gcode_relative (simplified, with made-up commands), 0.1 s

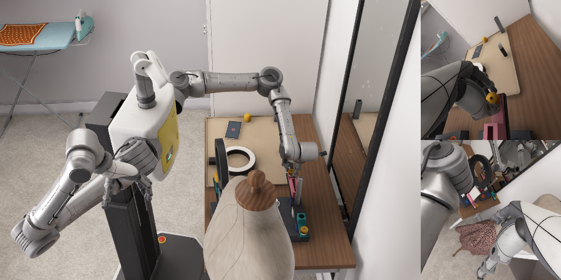R 129 -428 570, -3 -22 -97, 76 63 -17, 104, tips 9 -10 133, 25 112 135, 7 113 135, -11 113 131. L 591 197 150, 0 -2 -100, 57 -82 2, 22, tips 15 -31 134, 26 -69 135, 6 -70 135, -11 -46 61. Base. Camera 588 -1190 1515, -19 73 -65, 98 22 -4

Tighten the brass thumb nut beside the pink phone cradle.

T2 G91 G1 X0.0 Y0.0 Z0.0 A0.1 B0.1 C-1.8 S7.3
